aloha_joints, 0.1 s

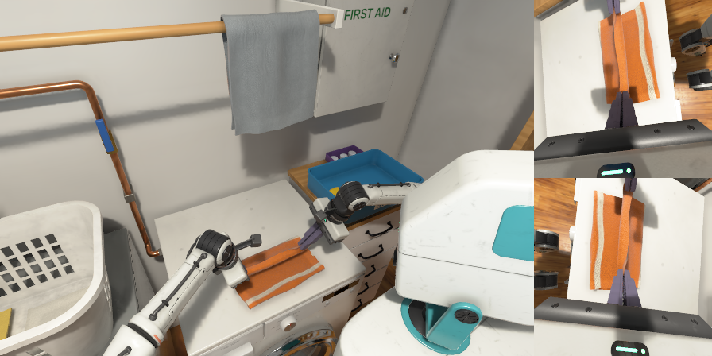R joints 86 38 -74 117 79 -82 -8, 465 -58 91, 32 30 -90, 95 -12 30, 3. L joints 107 56 -99 114 98 -65 -36, 479 156 91, 27 -34 -90, -96 2 -29, 2. Torso joints 288. Base. Camera 15 352 808, 68 -41 -60, -51 -86 1
[1.868, 0.975, -1.727, 1.989, 1.716, -1.140, -0.633, 0.02, 1.503, 0.667, -1.288, 2.038, 1.373, -1.432, -0.140, 0.02, 0.288, 0.000, 0.000, 0.000]

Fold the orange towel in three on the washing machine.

[1.839, 1.073, -1.767, 2.189, 1.529, -1.073, -0.553, 0.00, 1.481, 0.699, -1.365, 2.214, 1.229, -1.414, -0.042, 0.01, 0.289, 0.000, 0.000, 0.000]
